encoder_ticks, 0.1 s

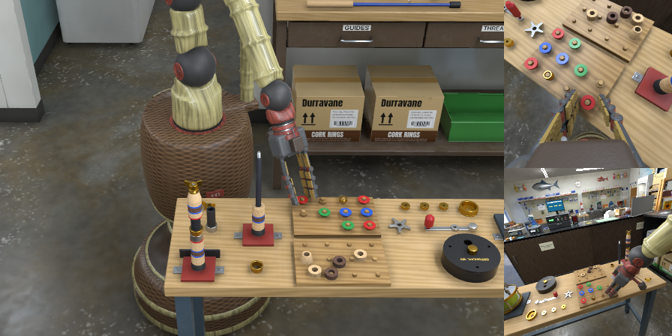R joints -17 -11 44 111 -3 9 3, 526 150 40, 43 12 -89, 28 -96 0, 43. Torso joints 52. Base. Camera 1798 -462 1153, -76 28 -59, 34 94 0
1854,1922,2546,3312,2015,2155,2086,43,52,0,0,2048

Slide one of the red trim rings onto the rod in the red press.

1854,1923,2547,3311,2011,2154,2090,22,52,0,0,2048
